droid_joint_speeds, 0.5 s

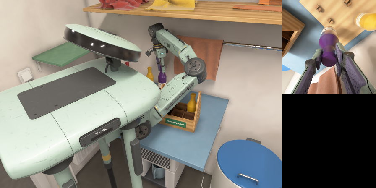R joints 18 118 -72 94 112 -106 106, 637 259 236, 13 -5 -99, 41 91 1, 28. Torso joints 619. Base. Camera -157 -571 817, 49 67 -56, 78 -63 -6

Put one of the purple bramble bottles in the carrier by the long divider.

[0.51, 0.07, 0.19, 0.19, 0.18, -0.09, 0.46, 0.99, 0.000, 0.000, 0.000, 0.000]
